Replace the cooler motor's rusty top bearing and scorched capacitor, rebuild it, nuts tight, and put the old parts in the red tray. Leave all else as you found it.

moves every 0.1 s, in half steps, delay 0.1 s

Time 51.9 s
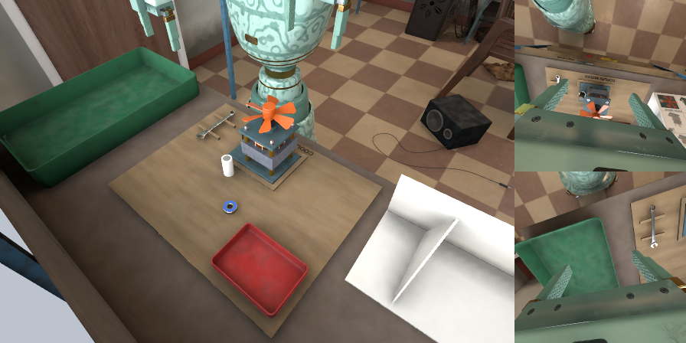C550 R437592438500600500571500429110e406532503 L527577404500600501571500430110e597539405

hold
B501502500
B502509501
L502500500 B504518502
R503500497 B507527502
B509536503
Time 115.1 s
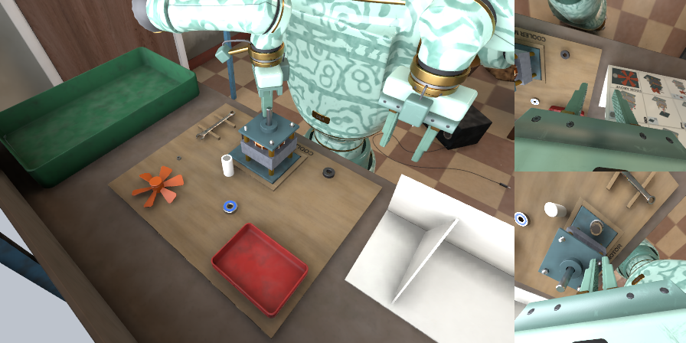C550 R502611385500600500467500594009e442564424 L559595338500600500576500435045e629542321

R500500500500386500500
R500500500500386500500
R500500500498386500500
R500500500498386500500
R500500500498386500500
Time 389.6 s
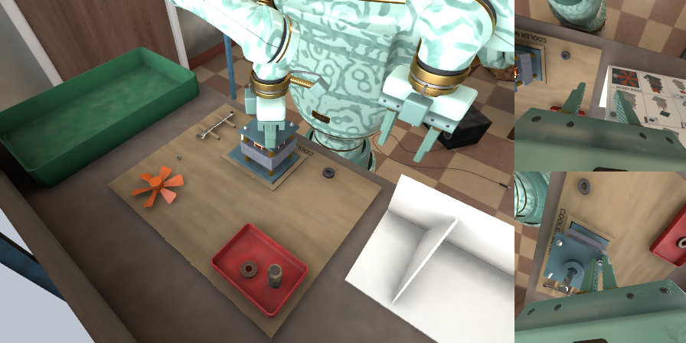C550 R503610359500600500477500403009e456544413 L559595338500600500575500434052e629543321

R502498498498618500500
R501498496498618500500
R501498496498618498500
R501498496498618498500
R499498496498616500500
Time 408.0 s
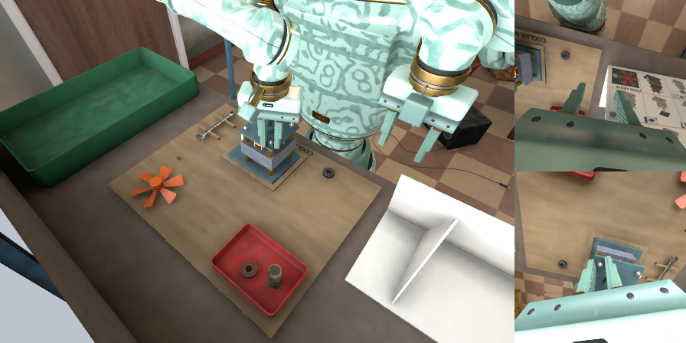C550 R503611359500600500400500501018e456546412 L559595338500600501575500434052e629543321

R500498502500384500500
R500500502500384500500
R500498500500382500500
R500498500500382500500
R500500500500382500500
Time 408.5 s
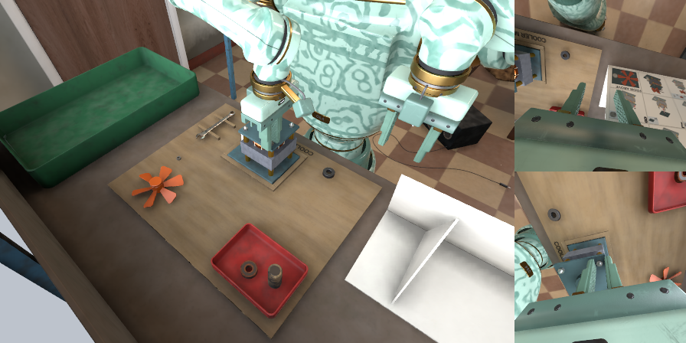C550 R503610359500600500452500412018e457543413 L559595338500600501575500434052e629543321

R500500502500382500500
R502498502500382500500
R500498500500382500500
R500500500500382500500
R500500502500408500500
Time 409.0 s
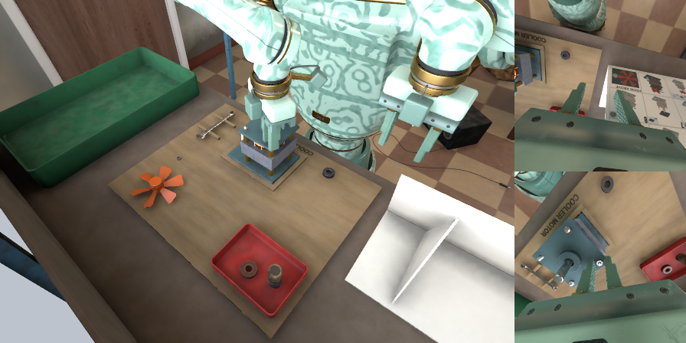C550 R503610359500600500556500417018e458541413 L559595338500600501575500434052e629543321

R500498502500454500500
hold
hold
hold
R502500500500502500482
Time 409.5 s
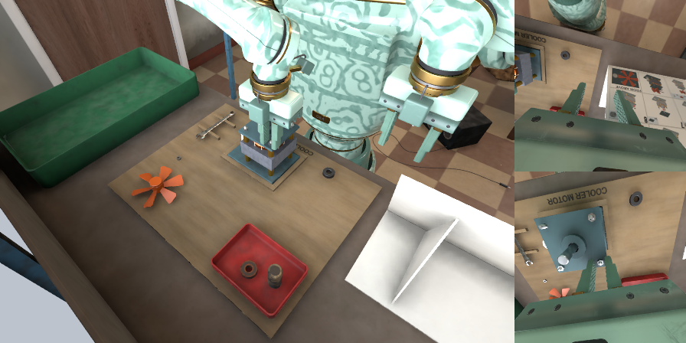C550 R503610359500600500579500438018e458540413 L559595338500600501575500434052e629543321

hold
hold
hold
R500500502500522500500
R500500502500564500500
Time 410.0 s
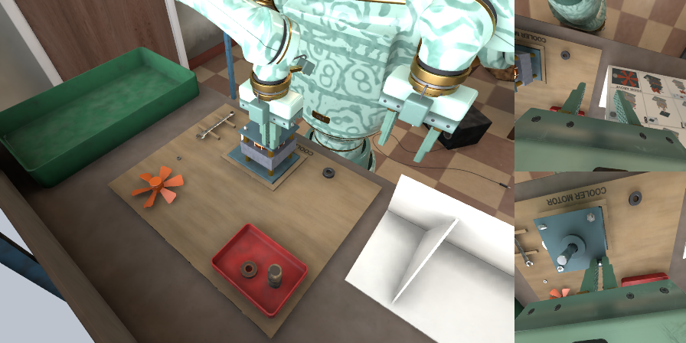C550 R503610359500600500574500433009e458540413 L559595338500600501575500434052e629543321

R500500502500594500500
R500500502500604500500
R502500500500606500500
R502500500500606500500
R502500500500604500500
